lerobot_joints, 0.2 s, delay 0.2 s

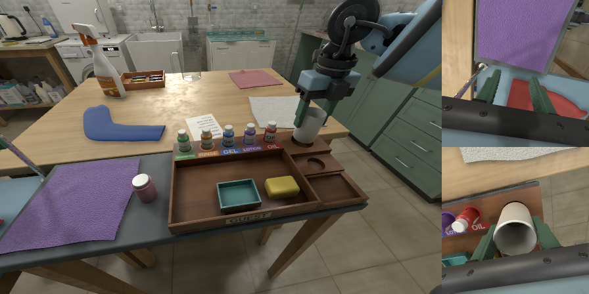R joints 141 48 -89 90 -79 103 -138, 558 -297 100, 0 1 -100, 1 -100 -1, 58. L joints 144 60 -81 102 106 -113 -43, 481 341 149, -1 0 -100, -100 -1 1, 49. Torso joints 280. Base. Head -9 42. Camera 235 -13 337, 73 -11 -67, -15 -99 0
{"right_j1.pos": 141.2, "right_j2.pos": 48.0, "right_j3.pos": -89.3, "right_j4.pos": 89.5, "right_j5.pos": -78.7, "right_j6.pos": 102.7, "right_j7.pos": -137.9, "right_grip.pos": 52, "left_j1.pos": 144.1, "left_j2.pos": 59.5, "left_j3.pos": -81.4, "left_j4.pos": 101.7, "left_j5.pos": 106.0, "left_j6.pos": -112.6, "left_j7.pos": -43.3, "left_grip.pos": 44, "t1.pos": 280.0, "forward.pos": 0.0, "left.pos": 0.0, "turn_left.pos": 0.0, "pan.pos": -8.8, "tilt.pos": 42.0}

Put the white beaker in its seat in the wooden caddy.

{"right_j1.pos": 140.7, "right_j2.pos": 48.3, "right_j3.pos": -89.3, "right_j4.pos": 90.0, "right_j5.pos": -79.0, "right_j6.pos": 102.2, "right_j7.pos": -137.8, "right_grip.pos": 49, "left_j1.pos": 144.1, "left_j2.pos": 59.5, "left_j3.pos": -81.4, "left_j4.pos": 101.7, "left_j5.pos": 106.0, "left_j6.pos": -112.6, "left_j7.pos": -43.3, "left_grip.pos": 44, "t1.pos": 280.1, "forward.pos": -0.2, "left.pos": 0.2, "turn_left.pos": 0.0, "pan.pos": -8.8, "tilt.pos": 42.0}
